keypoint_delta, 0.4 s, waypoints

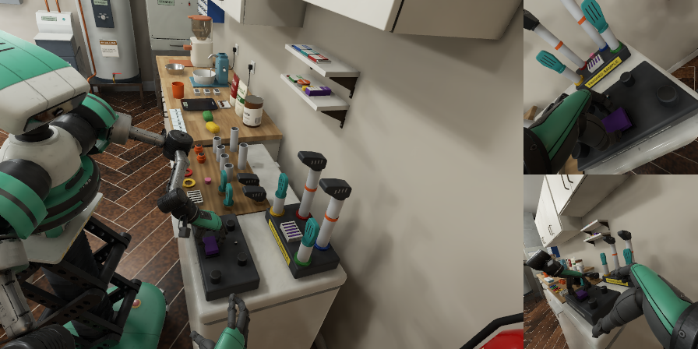R -30 679 341, -34 45 83, 72 -45 53, 96, tips 15 -12 123, 21 106 124, 4 106 125, -13 107 122, -28 104 102. L -79 764 625, 1 100 1, -94 1 -33, 34, tips 15 -23 124, 24 -72 125, 6 -72 125, -10 -43 56, -22 -42 51. Base. Camera 857, 7 60 80, 99 -12 0

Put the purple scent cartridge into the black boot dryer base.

Rt500500500 L500511500514500505487500494t502476493i499512497m500512496r500500500l500500500 B500500500
